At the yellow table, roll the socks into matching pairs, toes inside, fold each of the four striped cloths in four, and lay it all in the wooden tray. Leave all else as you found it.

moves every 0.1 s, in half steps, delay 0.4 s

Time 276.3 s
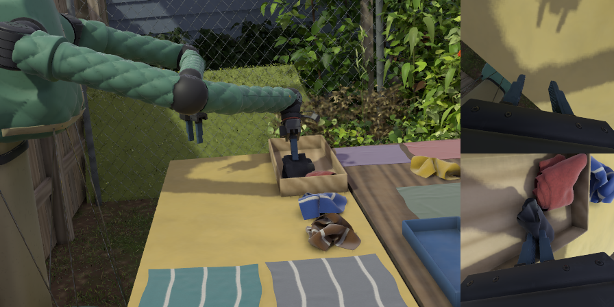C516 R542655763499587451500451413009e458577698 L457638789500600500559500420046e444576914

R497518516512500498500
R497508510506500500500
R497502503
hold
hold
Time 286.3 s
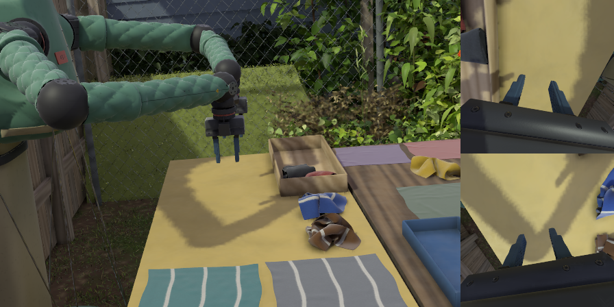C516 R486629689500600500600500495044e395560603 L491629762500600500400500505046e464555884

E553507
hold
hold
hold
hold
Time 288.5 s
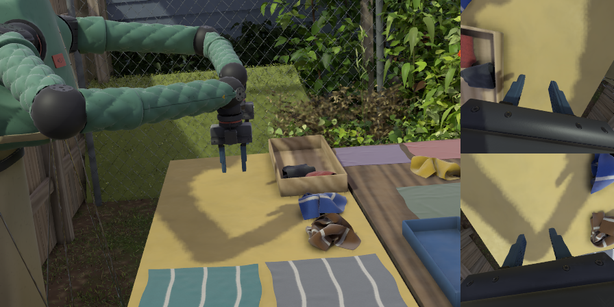C516 R491629663500600500600500495044e399560578 L496629735500600500400500505046e468555859

B513443500
B513444500
B513443500
B513445500
B513444499
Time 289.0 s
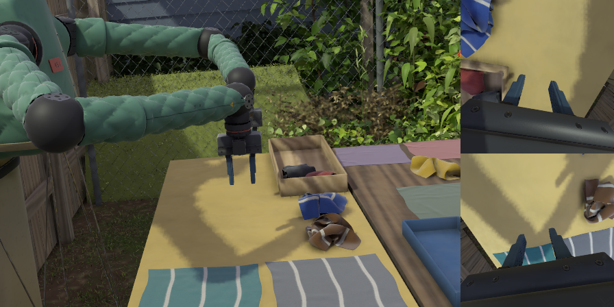C516 R495629637500600500600500495044e404560551 L500629710500600500400500506046e473555831

B512447500
B512450500
B512451500
B510456499
B509459500
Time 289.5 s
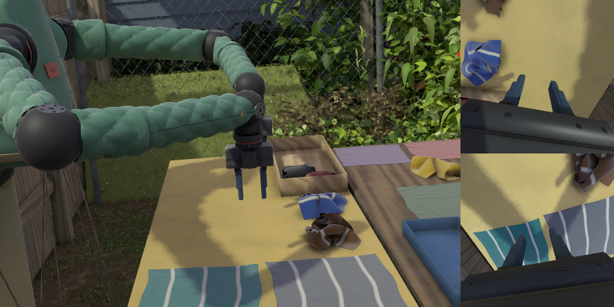C516 R501629605500600500600500495044e409560521 L506629677500600501400500506046e478555802

B508463500
B508468500
B507473500
B505477500
B503483500
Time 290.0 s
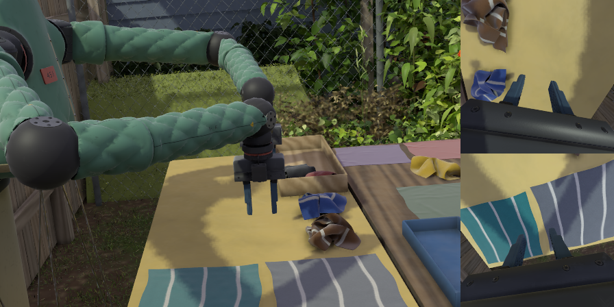C516 R505629581500600500600500495044e413560496 L510629653500600501400500506046e483555777

B503489500
B502494500
hold
hold
hold
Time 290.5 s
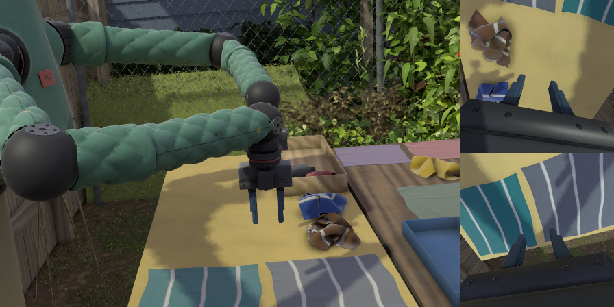C516 R508629568500600500600500495044e416560482 L512629640500600501400500506046e485555764

hold
R499498498500500500503 L499498496
R508498491 L505498482
R515498482500498500500 L512500465500498500500
R526502471 L518504446
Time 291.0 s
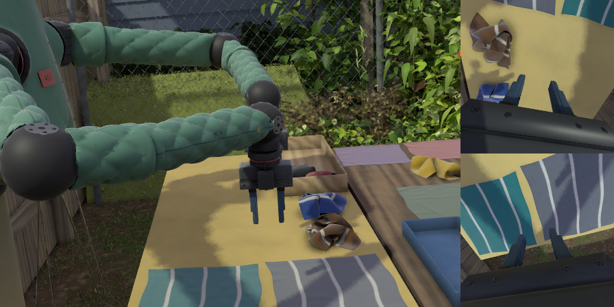C516 R508629568500600500600500495044e416560481 L512629640500600500400500506046e485555762

R534508462500496500500 L525508433500496500500
R538514461 L528514430
R538516462499496498500 L529518434499496498500e512516420
R539518464 L530520438e509516424
R540520466497498499500 L532520443497496499500e507518424
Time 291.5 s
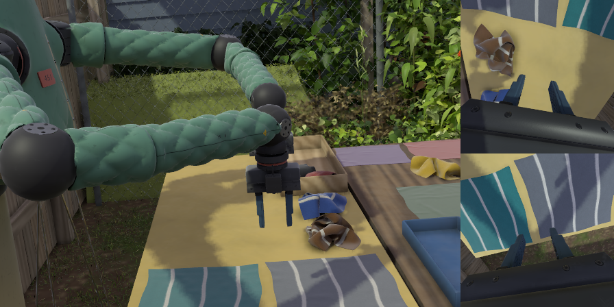C516 R511630564500600500600500495047e416560481 L515630632500600501400500505046e488556754

R540524468498498501500 L532524450
R541528470500496500500 L534526455499498498500
R547534470 L539534458499498498500
R552540466499498498500 L543542457
R553548470e545522534 L546548460500498500500
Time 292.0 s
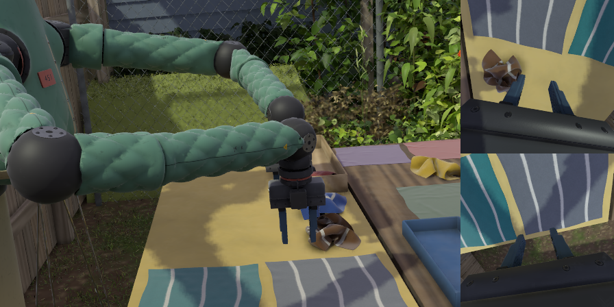C516 R522635553500600500600500498047e418562482 L524635615500600500400500501046e491559736

R546552475 L541552466
R531556484499498498500 L527558481499498498500
R514560491 L514562491
R506564498 L504564499e486540463
R501566502 L499566503e486540464
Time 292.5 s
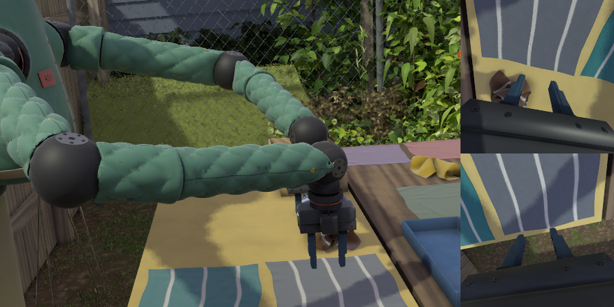C516 R536646545499600500600501501047e425566487 L535646603499600501400499500046e491565720

R498556501 L499556503e487536466
R496540501 L496542501
R499518503 L498518501
hold
hold
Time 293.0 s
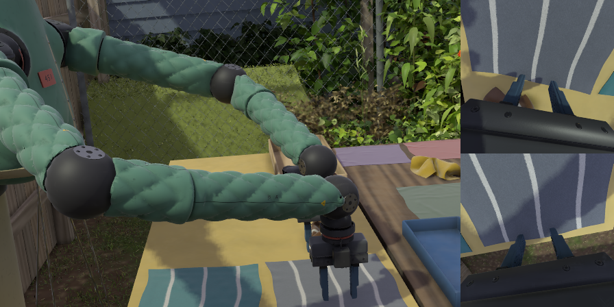C516 R541665542500600500600500502047e428573492 L540665600500600501400500499046e488574712

hold
hold
hold
hold
hold
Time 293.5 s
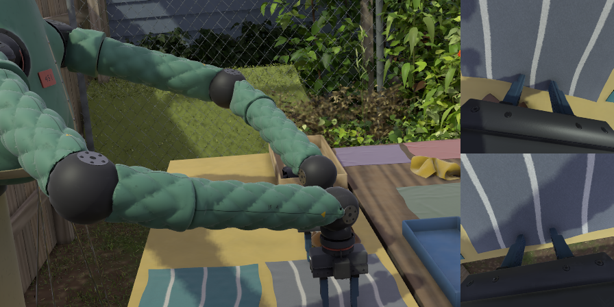C516 R541669542500600500600500501047e429575493 L540669600500600500400500499046e487577711

hold
R499498503 L498498501
R498500501 L498500501
R498502501 L499502503
R498502501 L499502503
R499502503 L497502503
hold
R498498501498500501497
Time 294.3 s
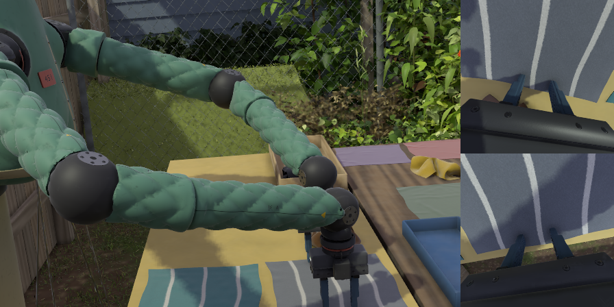C516 R541670542500600500600500501047e429575493 L540670600500600500400500499046e487577710

R498498501500500500496
R499498503500500500509
hold
hold
hold
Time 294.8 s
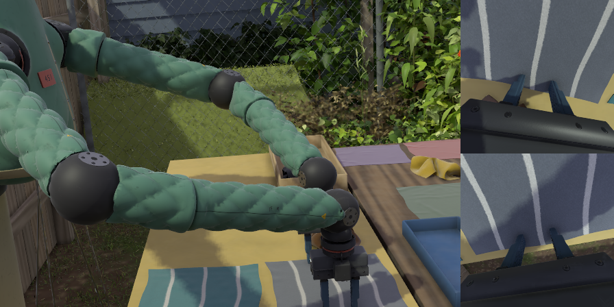C516 R541670542500600500600500502047e429576494 L540670600500600500400500499046e487578710

hold
R496500501 L499500503
L499502503
R498502501
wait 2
R498502501500500500490 L499502503500500500490
R498502501500500500490 L499502503500500500490
